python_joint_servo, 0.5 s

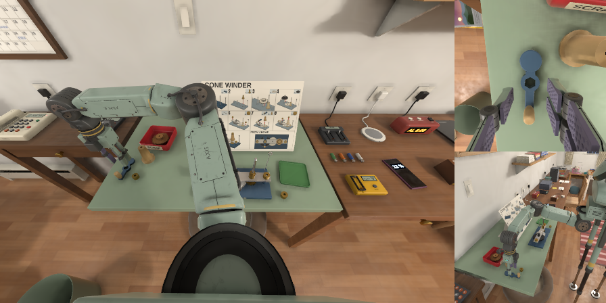R joints -7 105 -95 84 -75 87 90, 600 438 68, 0 0 -100, 0 -100 0, 43. Torso joints 576. Base. Head 1 49. Camera 234 1 543, 66 1 -75, 1 -100 0
arm.servo_j([-0.124, 1.827, -1.650, 1.470, -1.306, 1.522, 1.572])
arm.gripper.move(0.043)
torso.move(0.576)
base.move(0.000, 0.000, 0.000)
head.move(0.015, 0.854)

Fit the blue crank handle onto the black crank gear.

arm.servo_j([-0.124, 1.781, -1.696, 1.489, -1.349, 1.467, 1.607])
head.move(0.013, 0.854)
